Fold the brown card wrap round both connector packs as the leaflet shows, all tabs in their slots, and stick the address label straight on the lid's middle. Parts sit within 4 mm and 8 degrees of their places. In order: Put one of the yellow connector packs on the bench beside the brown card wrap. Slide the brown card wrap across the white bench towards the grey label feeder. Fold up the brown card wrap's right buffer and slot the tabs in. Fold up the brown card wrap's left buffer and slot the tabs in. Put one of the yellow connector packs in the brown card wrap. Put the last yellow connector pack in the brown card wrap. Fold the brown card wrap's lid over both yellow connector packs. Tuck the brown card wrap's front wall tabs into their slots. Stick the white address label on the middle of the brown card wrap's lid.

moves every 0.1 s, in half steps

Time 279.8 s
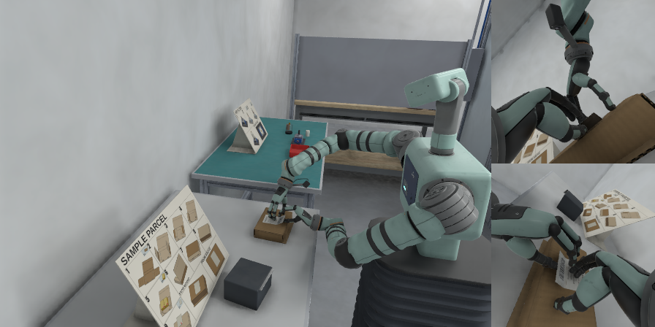C522 R535681561503600497431500428049t513508605i518570605m504570604e608616617 L539678553416547528547588494018t513477605i518447605m504446606e579656468

Ri499501500m499503503 L518494494t499505500
L524492492
Ri500501500 L521492491t499503500
Rm499504502 L518492491t499499500
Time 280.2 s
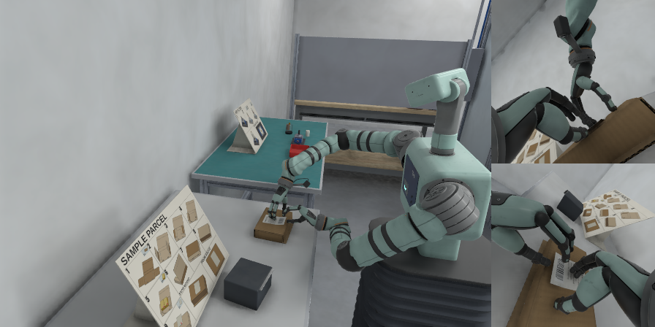C522 R535680561503600497431500428050t513508605i517571605m503570605e608616617 L543677551416547528547588494022t513481605i518447605m504446606e580658466

Ri501500500 L516488488t500495500
L505484474496502495500t500494500
R500510500 L492480456491504492500e465488451
R502500499 L477476440486508488500
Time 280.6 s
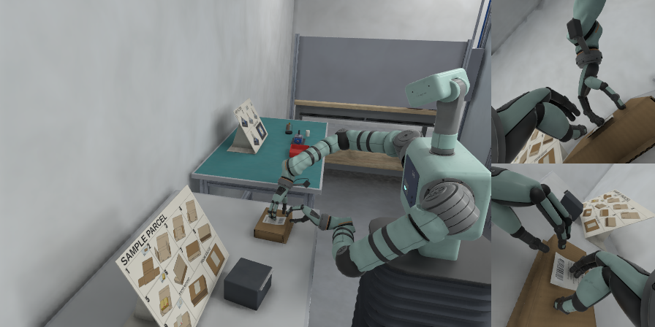C522 R535680561503600497431500428050t513508605i518571605m503570605e608616617 L545674547418550528549587491018t513476605i518447605m504446606e577658459

R506492498502500499500m500504502 L470472435485512487500t500502500i500497500m500498500
R520488490500500500500 L469474443485518487500t500508500i500492500m500492500
R536486485 L471478459485522487500t500513500i500487500m500487500e443438435
R539492485m500498499 L473480471486524488500t500515500i500486500m500485500e446426449
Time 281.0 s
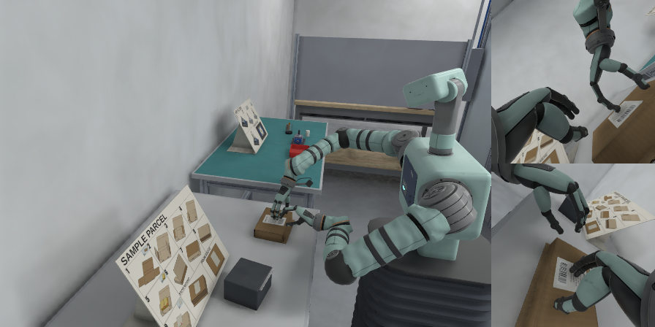C522 R539679560503600497431500428052t513508605i518571605m503574607e610614619 L538670534429563531556578473029t513481605i518440605m504439606e565648442

R531500489m500497498 L472482476487524487500i500490500
R518508494 L470486480489526486500
R508512494 L469488486489526486500
R502510496 L469488486487526487500
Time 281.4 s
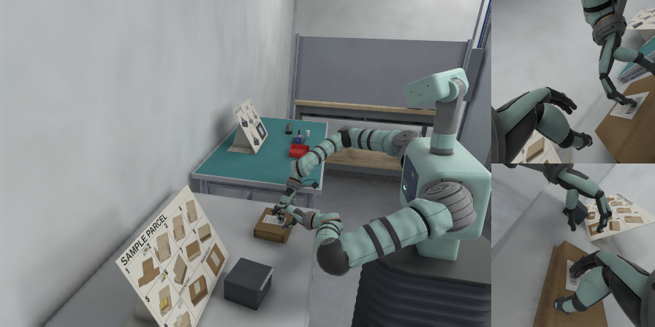C522 R543680558503600497431500428050t513508605i518571605m503570605e612615620 L532667530442572538557569455050t513492605i518430605m504429606e556632433

R502510499 L470486487487526487500
L470486487489526486500e480420477
R503510500i499500500m500502502 L470488487490528487500e485422481
R503510500 L470488490489528486500e489428483
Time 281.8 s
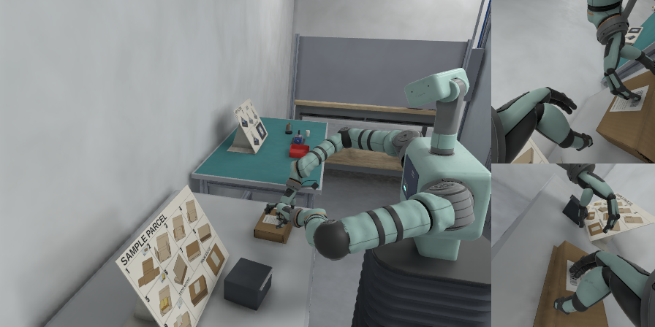C522 R543681558503600497431499428049t513508605i518570605m503569604e612615620 L526665528457580542552560439050t513492605i518430605m504429606e552615427

R503508500m501503502 L470488490487526487500e493438490
R501498502 L470488490487526487500
R497488502 L470488490490526487500
R476482508m500503502 L478490491491520489500
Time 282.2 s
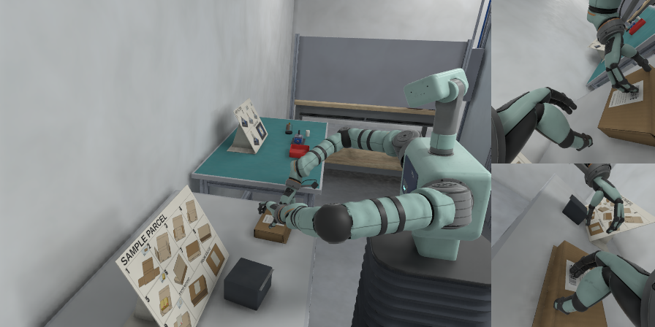C522 R543680559503600497431500428050t513508605i517570605m504571606e612615620 L519664526473587541543549424050t513492605i518430605m504429606e551603425

R455482514m500501500 L488490494494514492500
R448492517m499499499 L496492495498508497500
R449502516
R469508511
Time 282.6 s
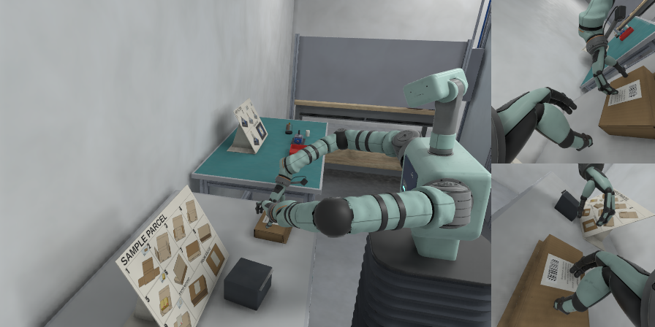C522 R532679562504600497431500428050t513508605i517570605m503571605e606616616 L518663525479589541540546420050t513492605i518430605m504429606e551600425

R489512506
R498512501
R503510500
R503510500
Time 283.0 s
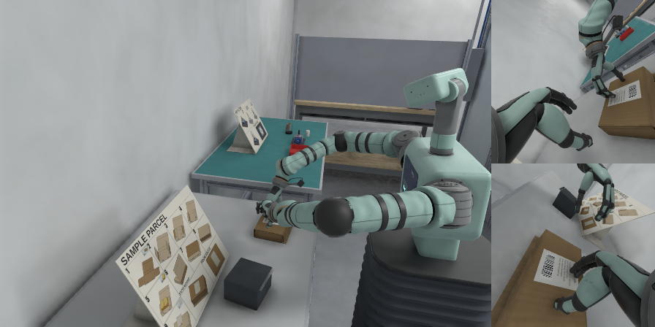C522 R530681563503600497431500428050t513508605i517571605m503570604e606618615 L518663525479589541540546420050t513492605i518430605m504429606e551600425

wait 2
Ri501500500m500501502
R503510500
hold
Rm500502502 L500500503
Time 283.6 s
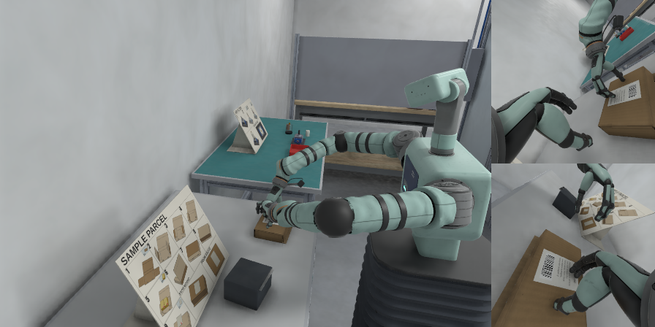C522 R530681563503600497431499428050t513507605i518570605m503570604e606618615 L518663525479589541540546420050t513492605i518430605m504429606e551600426

Rt500501499
hold
Rm500503502
hold
R504498502500500497500
R505476504499502498500t500500501m500504503
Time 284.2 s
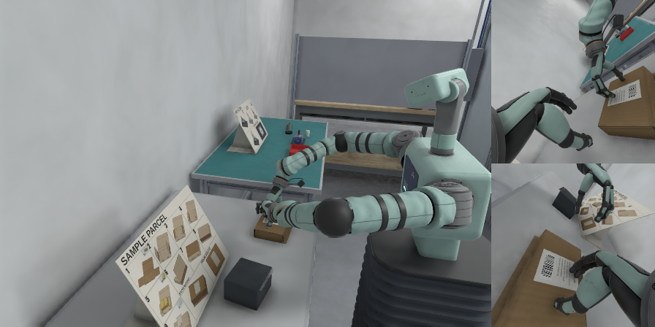C522 R530681563502600496431499428049t513508604i518570605m504570605e606618615 L518663525479589541540546420050t513492605i518430605m504429606e551600426

R509458516495506506500m500503502
R517450532492512516500m500499500
R524456545489518521500m500498498
R526466548487520523500m500498498e564488537
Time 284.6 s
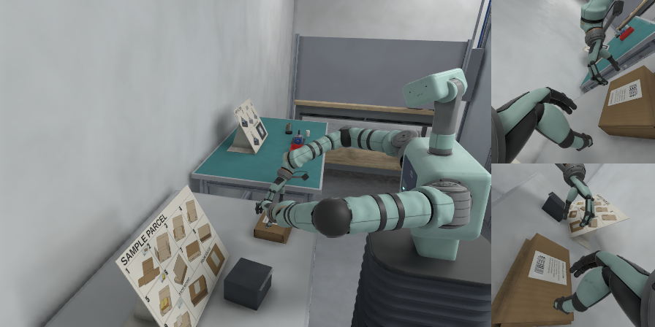C522 R532672569492599491425487435050t513508605i518570605m504572606e615614622 L517663525479589541540546420050t513492605i518430605m504429606e551600426

R525474549485520524500m500499499e566488533
R522478549485520524500
R522478549487520523500
R524478547487520523500
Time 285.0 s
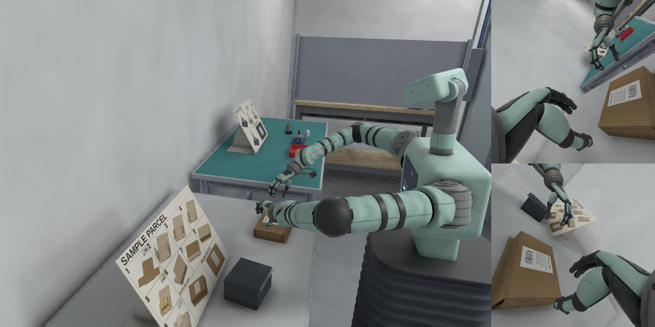C522 R536666580472595483420468449050t513508605i518570605m504571605e630611629 L518663526479589541540546420050t513492605i518430605m504429606e551600426

R520480540489518521500
R515484529492514516500 L503496498
R509490516494508509500
R505496504
